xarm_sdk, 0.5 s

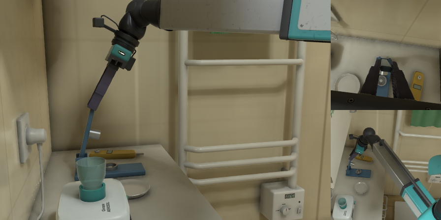R 89 876 200, -33 35 -88, 72 69 0, 24. Camera -536 272 331, 84 51 -17, 52 -85 0
arm.set_servo_cartesian([88.5, 876.3, 200.0, 179.8, -28.6, 134.1])
arm.set_gripper_position(158)

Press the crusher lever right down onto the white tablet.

arm.set_servo_cartesian([99.8, 864.6, 194.6, 179.7, -34.5, 134.2])
arm.set_gripper_position(131)
